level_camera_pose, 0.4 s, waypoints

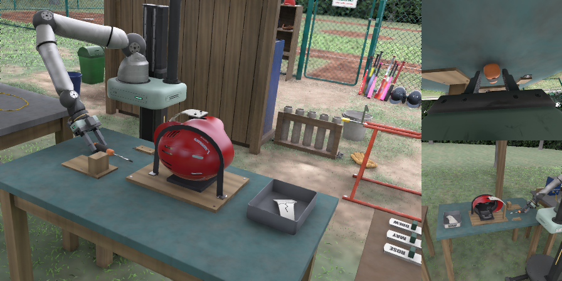R -402 633 1451, 59 74 -33, 48 0 88, 48. Base. Camera 656, 3 37 93, 100 -8 0
R399658613559574467548500588048 B500500500

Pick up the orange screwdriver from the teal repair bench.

R399659613559574467548500588048
